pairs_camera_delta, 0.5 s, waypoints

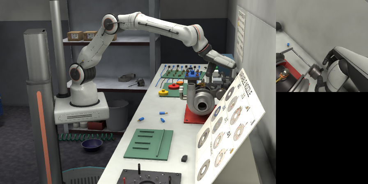R 391 -19 1556, 9 95 30, 100 -8 -3, 30, tips 23 31 157, 23 102 158, 9 62 106, -14 57 94, -30 55 85. Base. Camera 1450, -3 -95 -30

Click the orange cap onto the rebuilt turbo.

position x=-14 y=-71 z=+28 rotation rx=+0.0 ry=+0.5 rz=+0.1 grip=-1 thumb thumb_x=+0 thumb_y=+0 thumb_z=+0 index index_x=-1 index_y=+0 index_z=+0 middle middle_x=+0 middle_y=+0 middle_z=+0 ring ring_x=+0 ring_y=+0 ring_z=+0 little little_x=+0 little_y=+0 little_z=+0 | base forward=+0 left=+0 turn_left=+0.0
